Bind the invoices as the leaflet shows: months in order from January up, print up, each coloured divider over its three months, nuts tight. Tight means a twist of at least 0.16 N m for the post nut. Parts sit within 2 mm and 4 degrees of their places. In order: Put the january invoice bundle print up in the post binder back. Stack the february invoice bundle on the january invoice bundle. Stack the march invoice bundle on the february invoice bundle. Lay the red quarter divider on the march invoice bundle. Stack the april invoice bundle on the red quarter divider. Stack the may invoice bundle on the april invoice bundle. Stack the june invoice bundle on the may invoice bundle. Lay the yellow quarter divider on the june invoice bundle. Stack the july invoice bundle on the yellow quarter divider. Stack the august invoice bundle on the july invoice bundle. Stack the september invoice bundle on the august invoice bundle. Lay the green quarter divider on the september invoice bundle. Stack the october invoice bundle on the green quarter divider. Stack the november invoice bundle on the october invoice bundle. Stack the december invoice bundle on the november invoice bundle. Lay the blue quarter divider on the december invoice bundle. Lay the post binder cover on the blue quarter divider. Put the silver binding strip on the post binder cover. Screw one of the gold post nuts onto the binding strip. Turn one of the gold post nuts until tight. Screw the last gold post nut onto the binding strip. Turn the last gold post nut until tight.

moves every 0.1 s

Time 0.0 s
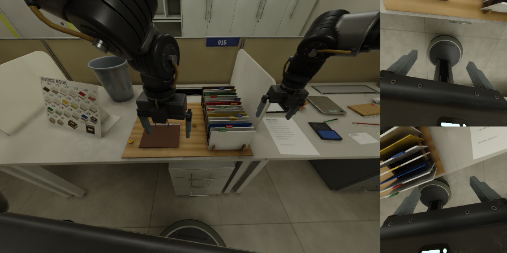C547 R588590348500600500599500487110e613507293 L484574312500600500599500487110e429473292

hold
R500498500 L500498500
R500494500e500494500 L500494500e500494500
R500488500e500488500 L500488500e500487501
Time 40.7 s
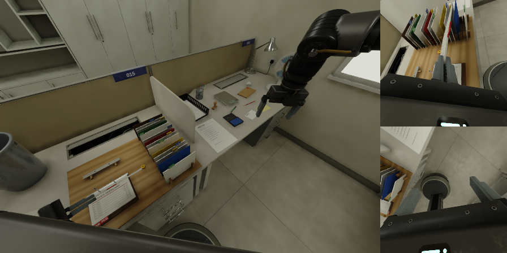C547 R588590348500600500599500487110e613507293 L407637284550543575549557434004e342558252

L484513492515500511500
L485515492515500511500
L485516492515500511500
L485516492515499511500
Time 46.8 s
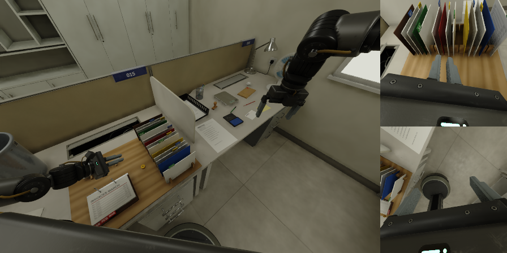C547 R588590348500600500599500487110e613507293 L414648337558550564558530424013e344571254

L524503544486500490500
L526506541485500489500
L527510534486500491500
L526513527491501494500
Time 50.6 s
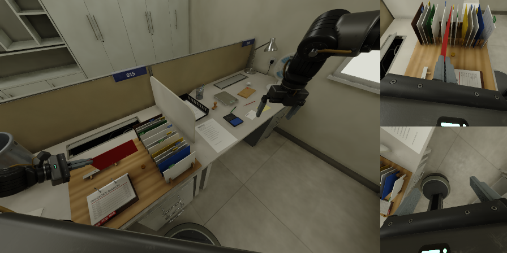C547 R588590348500600500599500487110e614507293 L387633320559551563558527423001e346536263

L493502471515500512500
L495505469515500511500
L497508469515500511500
L498511468515500511500
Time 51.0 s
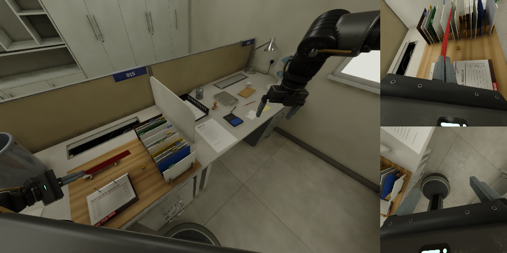C547 R588590348500600500599500487110e613507293 L385635307550546573551553432001e344541260

L499512468515500511500
L500514468516500511500
L501515469516501511500
L502514473514500510500
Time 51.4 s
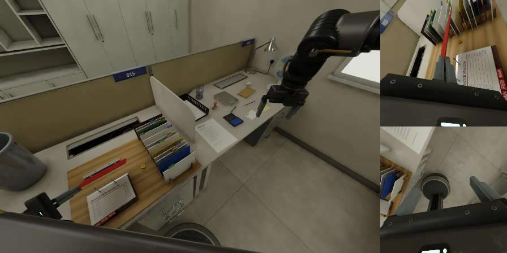C547 R588590348500600500599500487110e613507293 L385641293544535582540575447001e342558253

L503512480511500508500
L502511483509500506500e502526480
L502510485508500506500e502520474
L502514481510500508500e505526464
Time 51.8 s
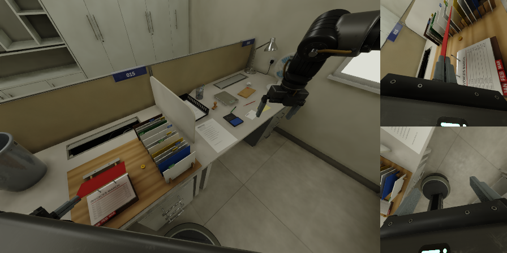C547 R588590348500600500599500487110e613507292 L386646286541528587531585458001e343569243

R500500499 L501518477514500510500e509532456
L502522476515500511500e515539451
L503524477515499511500e520539453
L504524482515500511500e524539456
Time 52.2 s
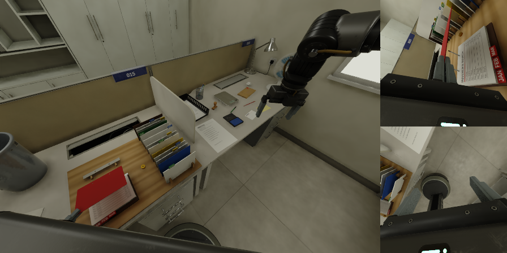C547 R588590348500600500599500487110e614507293 L387656276537514592516596479001e349585224

L504524486515500511500e529538456
L503519491510500508500e524528468
L501512496e513513484
L500506500
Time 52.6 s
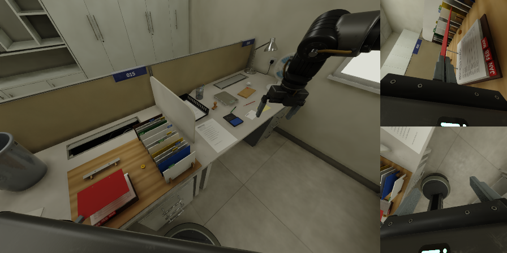C547 R588590348500600500599500487110e613507293 L387663273537506593507599490001e358597210

hold
hold
hold
L501503499
